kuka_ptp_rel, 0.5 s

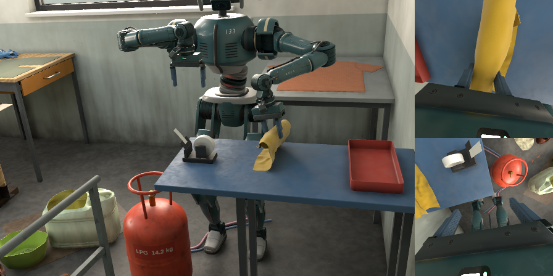R joints 100 20 -83 98 -79 99 -100, 415 -31 267, 0 0 -100, 0 -100 0, 110. L joints 85 55 -97 100 75 -88 38, 474 319 94, 4 22 -97, -15 -96 -23, 42. Torso joints 432. Base. Camera 1978 623 769, -86 -33 -40, -33 94 -7

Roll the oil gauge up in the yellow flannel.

L: PTP_REL {A1 -4.31, A2 7.03, A3 4.41, A4 -9.25, A5 11.65, A6 8.10, A7 -15.95}
L: GRIP(31.9)
